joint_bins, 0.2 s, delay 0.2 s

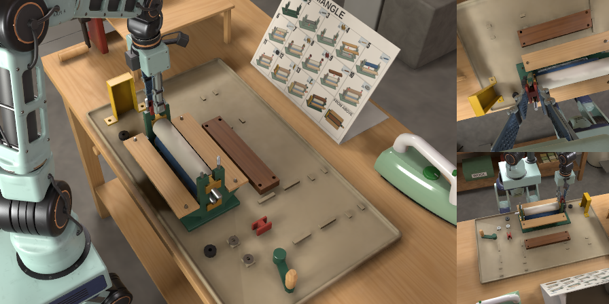R joints -48 12 -20 111 5 58 26, 392 212 195, 0 0 -100, -1 -100 0, 25. Torso joints 368. Base. Camera -9 -695 1112, 37 55 -75, 83 -56 0

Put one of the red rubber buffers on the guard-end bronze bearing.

128 128 128 128 128 128 128 0 128 128 128 128
